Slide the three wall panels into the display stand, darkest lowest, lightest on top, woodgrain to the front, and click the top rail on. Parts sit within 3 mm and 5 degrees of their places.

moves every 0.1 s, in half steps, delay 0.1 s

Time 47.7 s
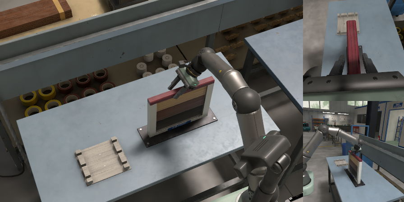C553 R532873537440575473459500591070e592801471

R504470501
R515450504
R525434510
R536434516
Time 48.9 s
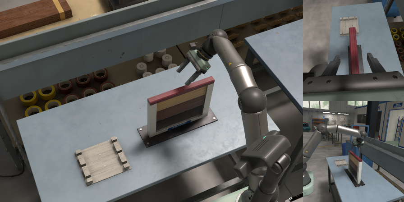C553 R542852542440575473459500591070e597799470

hold
hold
hold
hold
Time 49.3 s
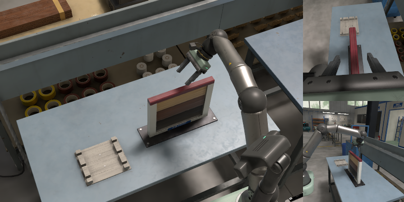C553 R542852542440575473459500591070e597799470

done
